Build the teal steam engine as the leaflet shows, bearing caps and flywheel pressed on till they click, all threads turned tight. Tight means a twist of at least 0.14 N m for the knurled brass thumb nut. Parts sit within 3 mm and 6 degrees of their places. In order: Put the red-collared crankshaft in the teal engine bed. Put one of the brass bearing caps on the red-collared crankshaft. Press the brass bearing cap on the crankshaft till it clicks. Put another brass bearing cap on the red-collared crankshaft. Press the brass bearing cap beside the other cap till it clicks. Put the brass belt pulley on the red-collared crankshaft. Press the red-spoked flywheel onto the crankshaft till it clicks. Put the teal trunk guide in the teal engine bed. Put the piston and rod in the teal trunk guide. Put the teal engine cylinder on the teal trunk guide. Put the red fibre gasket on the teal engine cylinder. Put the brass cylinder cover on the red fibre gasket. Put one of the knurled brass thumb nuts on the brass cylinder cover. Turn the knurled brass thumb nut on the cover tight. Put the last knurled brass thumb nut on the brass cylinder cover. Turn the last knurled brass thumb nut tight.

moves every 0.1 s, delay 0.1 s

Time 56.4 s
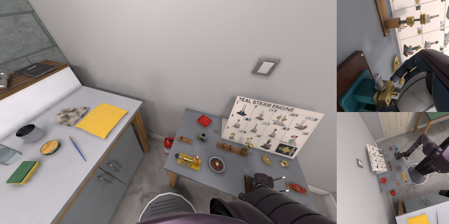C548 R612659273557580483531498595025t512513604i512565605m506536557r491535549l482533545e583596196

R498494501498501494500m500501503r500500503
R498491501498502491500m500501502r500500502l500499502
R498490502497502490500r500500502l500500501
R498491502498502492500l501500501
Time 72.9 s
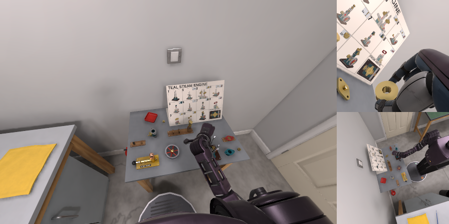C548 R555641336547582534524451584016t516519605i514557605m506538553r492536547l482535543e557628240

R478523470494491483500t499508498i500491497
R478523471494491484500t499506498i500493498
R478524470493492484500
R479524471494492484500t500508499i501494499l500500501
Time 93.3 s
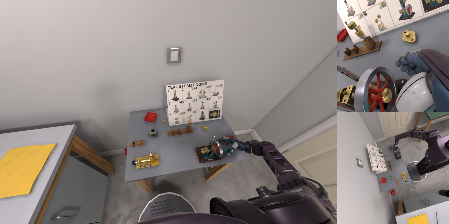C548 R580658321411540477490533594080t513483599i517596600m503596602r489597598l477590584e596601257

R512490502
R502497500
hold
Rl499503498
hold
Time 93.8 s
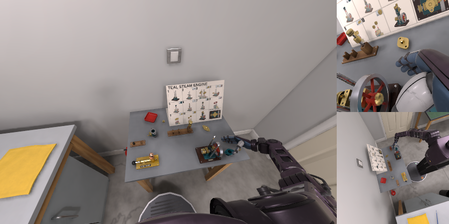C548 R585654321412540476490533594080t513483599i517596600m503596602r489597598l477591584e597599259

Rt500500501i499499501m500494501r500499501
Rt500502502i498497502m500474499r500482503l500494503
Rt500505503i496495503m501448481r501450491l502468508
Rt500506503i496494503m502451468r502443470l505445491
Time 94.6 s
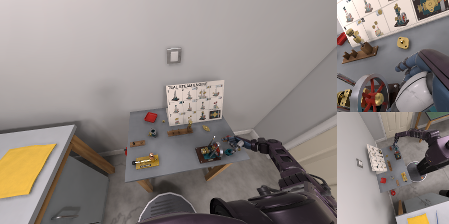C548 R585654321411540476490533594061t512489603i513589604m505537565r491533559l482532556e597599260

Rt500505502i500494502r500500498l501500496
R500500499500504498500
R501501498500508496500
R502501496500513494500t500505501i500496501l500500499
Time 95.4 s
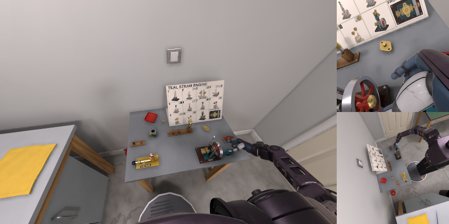C548 R587656321413550499518532593037t513505606i513573607m505537561r492534555l482533549e602595246

R502502496500519492500
R502502497500519492500
R502502497500518492500t500494499m500500501
R502502498500518492500
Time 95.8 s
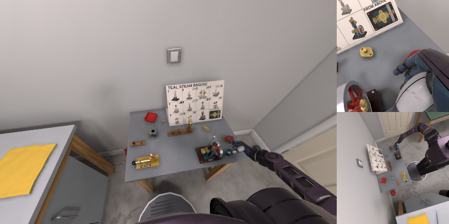C548 R588657320422559521544529585049t513497604i513582606m505537562r492534555l482533550e606590236

R501502498501518493500
R500502498501518493500
R500502498501518493500e511470532
R503502498500519492500
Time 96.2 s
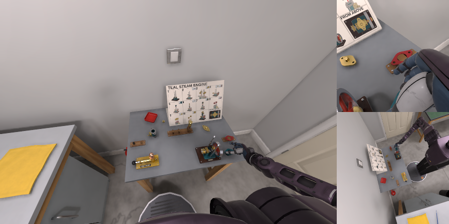C548 R589658319436566539566523571051t513496604i513583605m505537562r492534555l482533550e611578240

R503503497500519492500
R503503497500519491500
R502503497500518491500
R501503498500518492500
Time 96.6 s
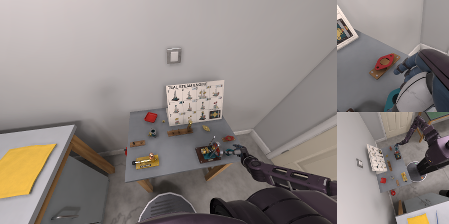C548 R592660319456572554585514551051t513496604i513583605m505537562r492534555l482533550e612574247

R500503498500518492500
R500503498500518492500
R500503498500518493500
R500502499500515494500
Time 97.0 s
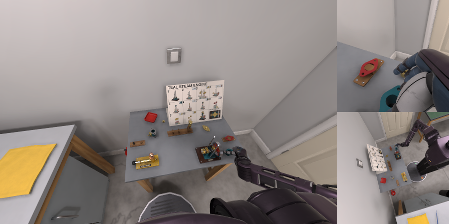C548 R593661318479576562596504528051t513496604i513583605m505537562r492534555l482533550e610582245

R500502499500512495500
hold
hold
hold
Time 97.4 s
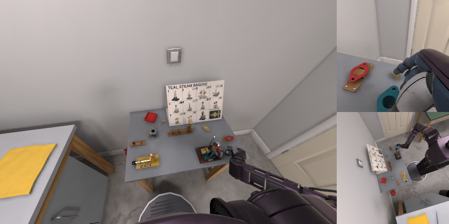C548 R594662318492577564599499515051t513496604i513583605m505537562r492534555l482533550e606590244

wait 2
R499506500500501500500
R500513500
R500517499500501499500
R500516499
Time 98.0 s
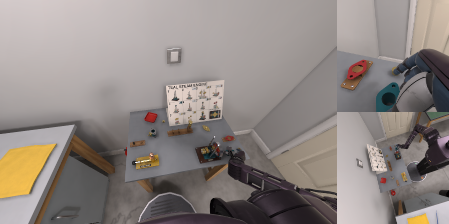C548 R594665318492577564599499514051t513496604i513583605m505537562r492534555l482533550e605592243

R499510500500501500500
hold
hold
Rt500506500i500495500
hold
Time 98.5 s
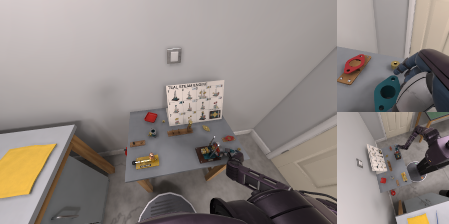C548 R594669317493577564599499513051t513496604i513583605m505537562r492534555l482533550e602596243

Rt500505500i500496500
Rt500505500i500496500
Rt500505500i500495500
Rt500505500
hold
Rt500511500i500490500m500500498r500500498l500500499
Rt501518500i501483500m500500497l501500498
Rt501519499i501481499r500500497
R499498500t501520499i502480499m500500497l501500498
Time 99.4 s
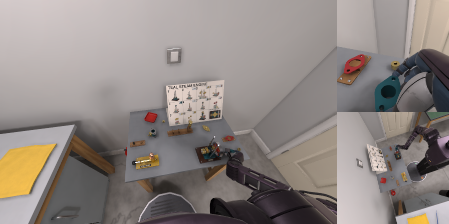C548 R594669317493577564599499513039t513504604i512575605m505537561r492534554l482533549e602596243

R499492500r500500498l501500498
R499485500m500500497r500500498
R499481500r500500498l500500498
R499482500
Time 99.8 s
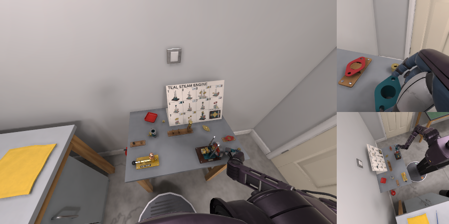C548 R594666317493577564599499513038t512505605i513574606m505537558r492534552l483533547e604593243

R499489500t502520498m500500498r500500498l500500498
hold
R499499500
Rm500500498r500501498l500501499
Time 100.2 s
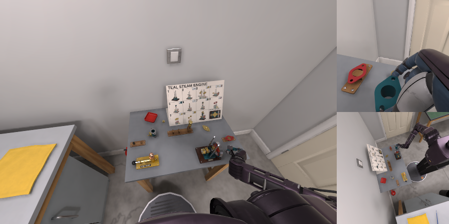C548 R594661317493577564599499513038t512505605i513575605m505537555r492534549l482533545e606590244

hold
R498496504502498501500
R495489510505496502500
R492481518508493504500
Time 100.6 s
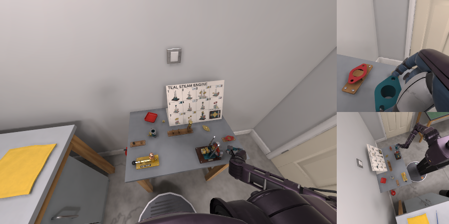C548 R594661318492576565599499514038t512505605i513575606m505537553r492535548l482534544e606590244

R488475525511491506500
R486471529513489508500
R486469530514488508500t503519499i500481499m500501499r499501499l500501499
R486468529514487508500
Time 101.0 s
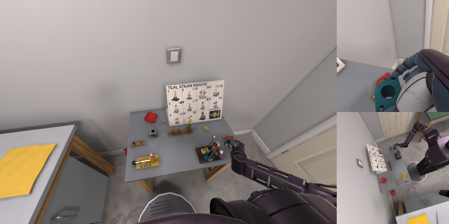C548 R589652327478565573597504525038t512505605i513575605m505537553r492535548l482534544e608585246

R485467526513487507500
R484464523513486506500
R484461520513484505500
R483461517512484504500
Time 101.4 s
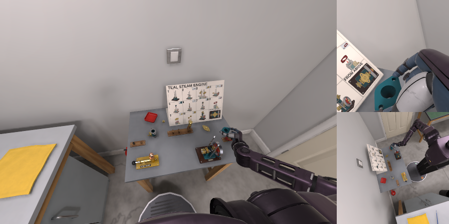C548 R583638338459548578590507544038t514505605i512575605m505538552r491535547l482535543e610580248

R483460515511484504500t500519498r500501500
R483461513511483503500
R483461509510482502500
R483462505509482500500
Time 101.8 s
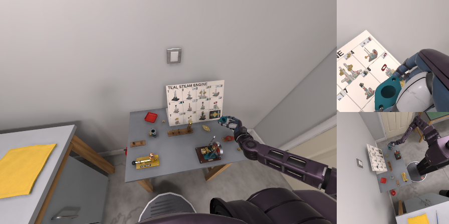C548 R576621345439533572577503564038t513505605i512575605m505538552r491536547l482535543e612573249

R482462502508482499500
R483463499507482498500
R484465496507481496500e493531472
R486468493505482494500e479563467
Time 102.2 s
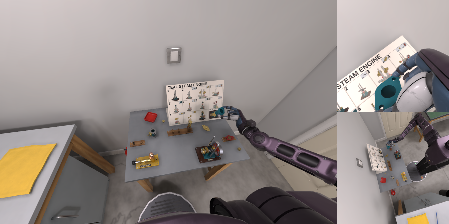C548 R569606345422526557558494581038t513505605i512575605m505538552r491536547l482535543e614569247

R488471490504483493500e474566475
R487473487503483492500e481541490
R487475485502481491500e493513500
R490479484500482489500t500519499i503480499
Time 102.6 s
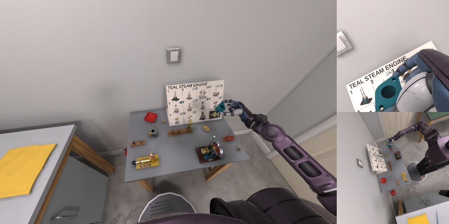C548 R564594341413532539536485592038t513505605i512575605m505538552r491536547l482535543e607588238

R494482483499484488500
R497485482498486487500
R500487481497486486500
R503490481495488485500
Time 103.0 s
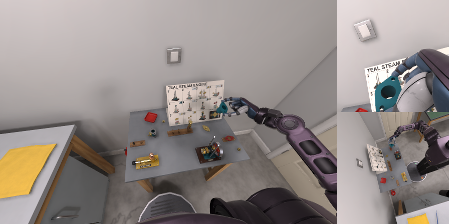C548 R562588333413547518511483598039t512505605i513574606m505538552r491536547l482535543e608585238

R506491481494490483500
R509494481494492483500
R511496480493493482500
R512508482493494484500
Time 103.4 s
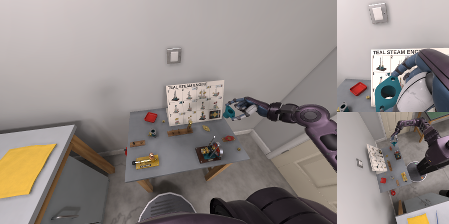C548 R565585325425566503494489599039t511505605i513574606m505538552r491536547l482535543e611579238

R509525486494496487500t503520498
R506541492496497491500
R502551497e497507491
R500557500
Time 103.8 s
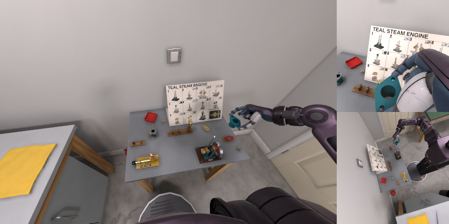C548 R570594319438578493487499599038t512505605i514575606m505538552r491536547l482535543e611578236

R499558500
R499552500
R499542500
R499527500
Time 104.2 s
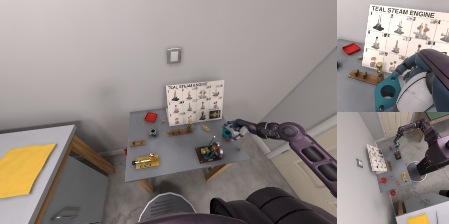C548 R570617319439579491486500599038t513505605i514575606m505538552r491536547l482535543e609583233

R499512500
hold
hold
R490500499500500499500
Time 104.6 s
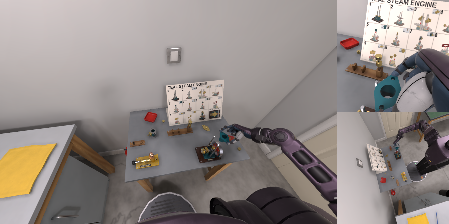C548 R570624319439579492486500599038t513505605i514575606m505538552r491536547l482535543e608585233

R481502498e502496501
R479505498501500498500
R483506499
R490504499
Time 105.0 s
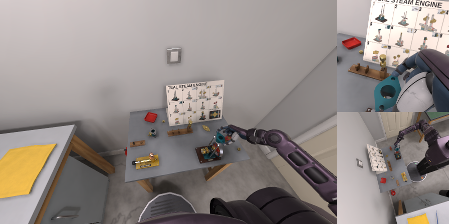C548 R565625318440580492486499599038t513505605i514575606m505538552r491536547l482535543e608584234

hold
R498500500
hold
Rt503519498i500481498
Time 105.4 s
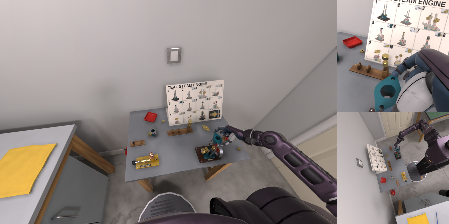C548 R562626318441580492486499599038t513505605i514575606m505538552r491536547l482535543e608585234

R499501500
R499503500499500499500
R498505500
R498505500500500499500
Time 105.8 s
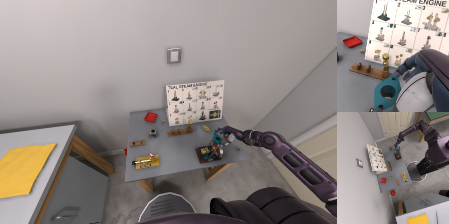C548 R562627318441580492486500599039t515505604i512574605m505538552r491536547l482535543e608585234

R499505500t500520498i502481499
R499504500
R499503500
Rt499520499
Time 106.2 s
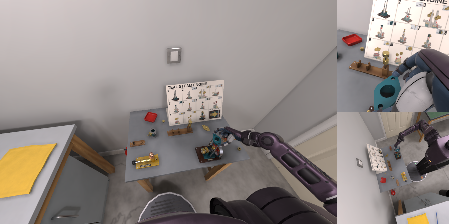C548 R562629318441581492486500599039t515505604i512574605m505538552r491536547l482535543e608585235

hold
hold
R499498500
R499495500
